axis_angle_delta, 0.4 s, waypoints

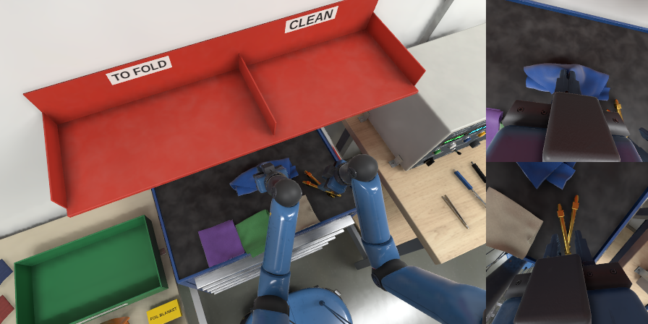R 532 -162 66, 26 13 -96, 71 -70 9, 30. L 625 34 101, 68 5 -74, 7 -100 -1, 4. Base. Camera 249 197 991, 43 -11 -90, -29 -96 -2

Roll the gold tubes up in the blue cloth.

right position: 0.0 0.0 0.0
left position: 3.9 -0.1 0.9; rotation: 0.01 -1.00 -0.02 0.8; gripper: 0.5
base: 0.0 0.0 0.0
